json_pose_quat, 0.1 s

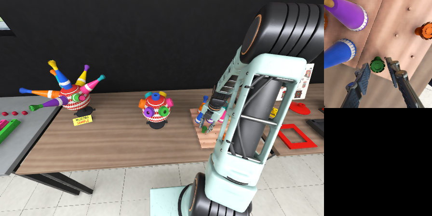R 417 -172 45, 0 0 -100, -78 -62 -1, 40. Base. Camera 1 129 661, 70 -5 -71, -7 -100 0
{"arm": {"position": [0.417, -0.172, 0.045], "rotation": [0.002, -0.900, 0.436, -0.001], "gripper": 0.040}, "base": [0.000, 0.000, 0.000]}

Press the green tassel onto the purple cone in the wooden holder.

{"arm": {"position": [0.417, -0.172, 0.040], "rotation": [0.002, -0.900, 0.436, -0.002], "gripper": 0.016}}
